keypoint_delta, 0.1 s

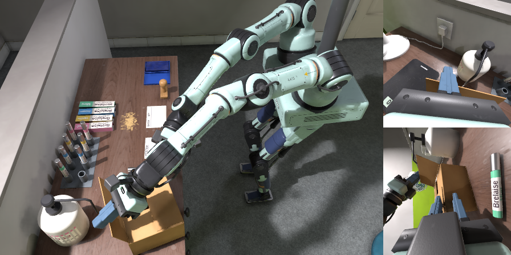R -116 776 467, -41 27 -87, -15 92 36, 29. L -217 696 274, -70 57 -43, -48 8 88, 0. Camera 1664, 0 78 63, 100 0 0

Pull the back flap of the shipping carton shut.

R501505501500506501501497499 L512499505499502505503501497
